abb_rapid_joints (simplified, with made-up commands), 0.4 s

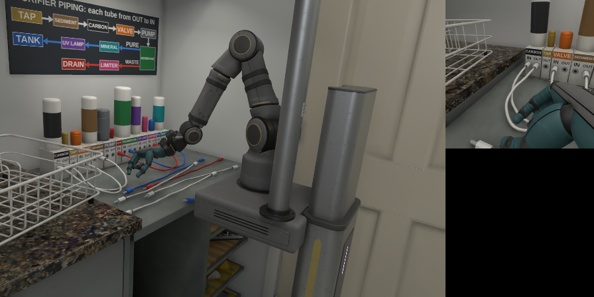R joints 24 20 32 143 -50 -34 69, 401 188 78, -6 70 -71, 100 8 0, 11, tips 12 22 104, 13 56 105, 6 36 62. Torso joints 580. Base. Camera -332 924 447, 49 -84 -26, -85 -52 9
MoveAbsJ [23.7,19.9,32.4,142.5,-49.9,-33.7,69.3], v10, fine, tool0;
g_MoveTo 11.3;
Set_thumb [12.3,22.4,104.2];
Set_index [12.7,56.3,105.4];
Set_middle [5.7,36.3,62.2];
Set_torso [579.7];
Set_base [0.0,0.0,0.0];

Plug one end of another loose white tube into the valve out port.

MoveAbsJ [21.4,23.1,31.4,141.7,-45.9,-34.3,64.5], v40, fine, tool0;
g_MoveTo 11.1;
Set_thumb [12.5,21.7,104.3];
Set_index [12.7,56.7,105.4];
Set_middle [5.7,36.5,61.8];
